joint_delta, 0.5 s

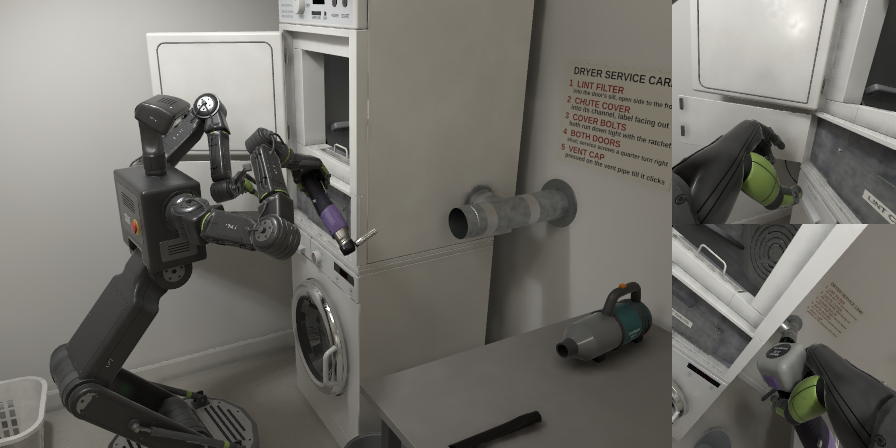R joints 102 77 -50 135 81 -99 56, 369 -303 405, 30 -3 -95, 95 -8 30, 14, tips 18 28 124, 21 60 125, 4 54 123, -12 63 121, -27 67 109. L joints 133 -2 -122 132 83 -115 -149, 403 118 295, 82 15 -55, -11 -91 -40, 39, tips 15 -10 124, 15 -84 126, 6 -44 74, -10 -41 66, -22 -39 60. Torso joints 366. Base. Camera -485 -1664 914, 53 77 -36, 82 -57 -1

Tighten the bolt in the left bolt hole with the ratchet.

R507488500498497482495486t491514496i500496499m500499500r500499500l500496499 L500501499501500500501501t500500500i500500500m501500500r500500500l500500500 B491485501
